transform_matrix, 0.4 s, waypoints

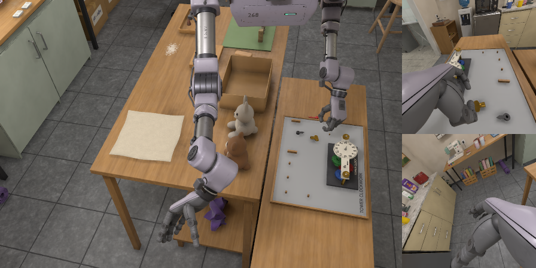R 774 -276 354, 87 -8 -49, -31 -86 -40, 96, tips 15 -12 123, 26 105 124, 5 106 125, -16 106 122, -40 102 103. L 105 243 89, 4 -43 -90, -96 -28 10, 13, tips 16 -27 108, 23 -66 110, 5 -44 75, -11 -40 66, -27 -38 60. Base. Camera 1245 -127 1305, -67 -9 -74, -6 100 -6
right matrix: 0.389 -0.310 0.867 0.774 -0.502 -0.861 -0.083 -0.276 0.772 -0.403 -0.491 0.354; gripper: 0.096; thumb: 0.015 -0.012 0.123; index: 0.026 0.105 0.124; middle: 0.005 0.106 0.125; ring: -0.016 0.106 0.122; little: -0.040 0.102 0.103
left matrix: 0.293 -0.955 0.035 0.105 -0.858 -0.279 -0.432 0.243 0.423 0.097 -0.901 0.089; gripper: 0.013; thumb: 0.016 -0.027 0.108; index: 0.023 -0.066 0.110; middle: 0.005 -0.044 0.075; ring: -0.011 -0.040 0.066; little: -0.027 -0.038 0.060
base: 0.000 0.000 0.000

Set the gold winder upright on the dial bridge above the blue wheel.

left matrix: 0.296 -0.955 0.030 0.109 -0.855 -0.279 -0.438 0.211 0.427 0.104 -0.899 0.008; index: 0.023 -0.066 0.109; middle: 0.005 -0.044 0.074; ring: -0.011 -0.040 0.065
